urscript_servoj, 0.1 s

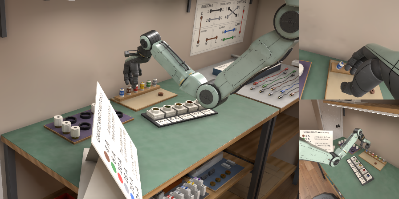R joints 6 32 89 -17 -88 24, 746 -116 115, 0 0 -100, 82 -57 0, 33, tips 20 30 149, 30 82 150, 8 82 150, -13 49 80. Torso joints 664. Base. Camera -130 1282 723, 45 -81 -38, -86 -51 8
servoj([0.1115, 0.5533, 1.5574, -0.2917, -1.5315, 0.4229])
rq_move(182)
set_thumb([0.020, 0.030, 0.149])
set_index([0.030, 0.082, 0.150])
set_middle([0.008, 0.082, 0.150])
set_ring([-0.013, 0.049, 0.080])
set_torso([0.664])
set_base([0.000, 0.000, 0.0000])

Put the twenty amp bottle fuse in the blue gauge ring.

servoj([0.1127, 0.5833, 1.5059, -0.2962, -1.5129, 0.4353])
rq_move(183)
set_thumb([0.020, 0.029, 0.149])
set_index([0.030, 0.083, 0.150])
set_middle([0.008, 0.080, 0.150])
set_base([0.000, 0.000, -0.0002])
